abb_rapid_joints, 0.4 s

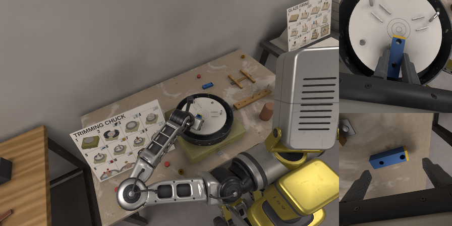R joints 117 77 -126 89 -83 95 8, 358 -485 49, -26 -2 -97, 3 -100 1, 99. L joints 137 70 -120 134 -70 54 1, 361 152 188, 30 -50 -81, -86 -52 0, 23. Torso joints 236. Base. Camera -42 385 895, 57 -16 -80, -42 -90 -12
T_ROB_R: MoveAbsJ [117.1,77.3,-126.1,89.3,-82.7,95.3,8.1], vmax, fine, tool0;
T_ROB_R: g_MoveTo 99.3;
T_ROB_L: MoveAbsJ [136.5,70.3,-120.0,134.2,-70.5,54.5,1.3], vmax, fine, tool0;
T_ROB_L: g_MoveTo 23.1;
Set_torso [236.4];
Set_base [0.0,0.0,0.0];

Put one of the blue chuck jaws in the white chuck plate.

T_ROB_L: MoveAbsJ [135.3,70.5,-120.8,134.8,-72.4,53.2,1.7], vmax, fine, tool0;
T_ROB_L: g_MoveTo 0.0;
